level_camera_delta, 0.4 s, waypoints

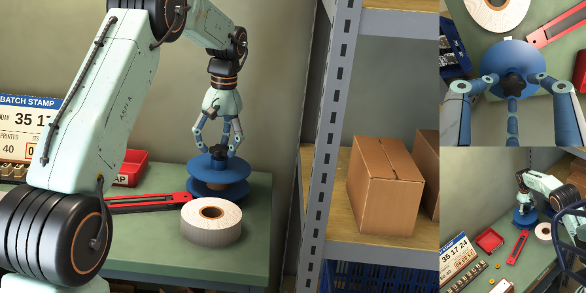R 30 530 1165, 0 100 0, -70 0 72, 55, tips 0 -35 146, 31 18 147, -31 17 146. Base. Camera 659, 2 41 91, 100 -5 0

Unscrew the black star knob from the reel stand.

R500500500500603500501t500500500i500500500m500501500 B500500500
